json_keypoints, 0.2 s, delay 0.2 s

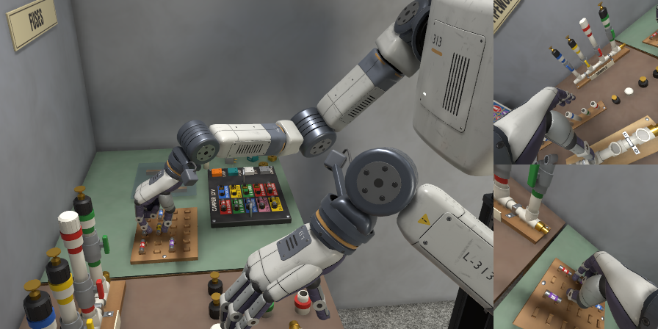R 661 -133 52, -1 -1 -100, 100 -1 -1, 9, tips 15 30 125, 15 63 125, 6 44 74, -10 40 66, -21 39 59. L 471 298 204, 0 1 -100, -100 0 0, 96, tips 15 12 123, 21 -106 124, 4 -106 125, -13 -107 122, -28 -104 102. Base. Camera 557 707 629, -10 -88 -46, -99 11 0
{"right": {"points": [662.9, -131.7, 172.0, 647.2, -132.6, 52.2, 675.7, -132.9, 51.8], "thumb": [15.1, 30.1, 124.6], "index": [15.4, 63.3, 125.2], "middle": [6.4, 43.9, 74.0], "ring": [-9.6, 40.1, 65.6], "little": [-21.3, 39.0, 59.2]}, "left": {"points": [471.3, 296.8, 323.6, 413.3, 297.9, 203.6, 529.3, 297.9, 203.6], "thumb": [15.0, 12.0, 123.1], "index": [21.1, -105.7, 124.2], "middle": [4.0, -106.2, 125.3], "ring": [-12.5, -106.9, 121.5], "little": [-28.1, -104.4, 102.2]}, "base": [0.0, 0.0, 0.000]}

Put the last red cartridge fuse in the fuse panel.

{"right": {"points": [692.5, -111.5, 165.4, 677.6, -111.4, 45.4, 706.5, -111.6, 45.3], "thumb": [15.1, 30.5, 124.7], "index": [15.3, 63.7, 125.2], "middle": [6.4, 43.8, 74.0], "ring": [-9.7, 40.1, 65.6], "little": [-21.1, 38.7, 58.5]}, "left": {"points": [471.2, 296.9, 323.5, 413.2, 297.8, 203.5, 529.2, 297.9, 203.5]}, "base": [0.0, -0.1, 0.000]}
